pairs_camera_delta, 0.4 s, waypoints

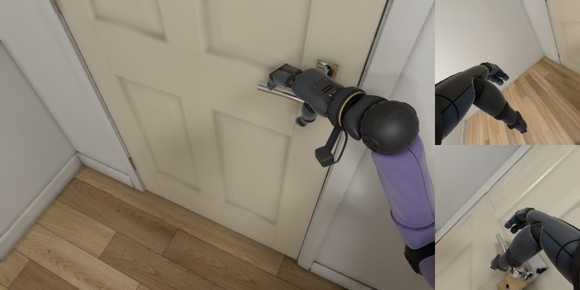R 129 -79 643, -19 10 98, -55 -84 -2, 66, tips 17 -1 105, 26 81 107, 7 81 107. L -129 197 285, 7 58 81, 88 34 -32, 83, tips 17 11 104, 26 -92 107, 7 -92 107. Camera 1541, -7 -58 -81

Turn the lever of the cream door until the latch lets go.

R: position x=-6 y=-9 z=+28 rotation rx=+10.1 ry=+5.6 rz=+13.6 grip=-20 thumb thumb_x=+0 thumb_y=+14 thumb_z=+0 index index_x=+0 index_y=-11 index_z=+0 middle middle_x=+0 middle_y=-9 middle_z=+0 | L: position x=+0 y=+0 z=+0 rotation rx=+0.1 ry=+0.0 rz=+0.0
